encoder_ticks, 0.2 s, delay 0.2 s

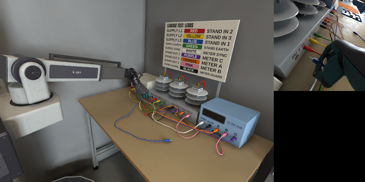R joints -2 76 188 -39 -72 123, 758 -86 53, 35 -1 -94, -21 -98 -7, 0, tips 18 37 104, 20 57 102, 7 32 70, -8 29 63, -17 31 56. Torso joints 702. Base. Camera -103 -744 557, 69 61 -38, 66 -75 1
2021,2916,188,1603,1230,3444,0,18,37,104,20,57,102,7,32,70,-8,29,63,-17,31,56,702,0,0,2048

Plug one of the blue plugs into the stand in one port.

2022,2903,206,1602,1244,3452,0,19,53,93,22,46,97,7,32,70,-8,29,62,-17,31,57,702,0,0,2048
